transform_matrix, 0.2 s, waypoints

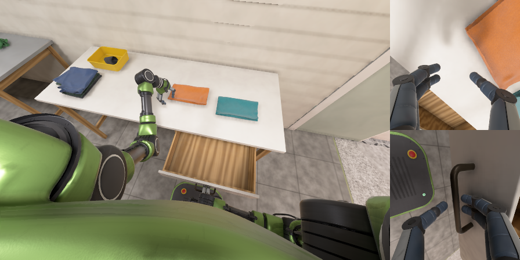R 158 -34 699, 55 0 -84, 84 0 55, 25, tips 0 -22 145, 12 20 146, -12 19 146. L 643 326 916, 8 -7 -99, 76 -64 10, 55, tips 0 37 146, 12 -35 146, -12 -35 146. Base. Camera 96 15 1583, 47 11 -88, 22 -97 0
right matrix: 0.002 0.835 0.550 0.158 1.000 0.000 -0.003 -0.034 -0.003 0.550 -0.835 0.699; gripper: 0.025; thumb: 0.000 -0.022 0.145; index: 0.012 0.020 0.146; middle: -0.012 0.019 0.146
left matrix: 0.644 0.761 0.079 0.643 0.765 -0.641 -0.067 0.326 0.000 0.103 -0.995 0.916; gripper: 0.055; thumb: 0.000 0.037 0.146; index: 0.012 -0.035 0.146; middle: -0.012 -0.035 0.146
base: 0.000 0.000 0.000

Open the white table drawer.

right matrix: 0.001 0.829 0.559 0.158 1.000 0.000 -0.002 -0.034 -0.002 0.559 -0.829 0.701; gripper: 0.032; thumb: 0.000 -0.026 0.145; index: 0.012 0.027 0.148; middle: -0.012 0.028 0.147
left matrix: 0.652 0.755 0.071 0.643 0.758 -0.649 -0.062 0.326 -0.001 0.094 -0.996 0.916; middle: -0.012 -0.036 0.146
base: -0.001 0.000 0.000
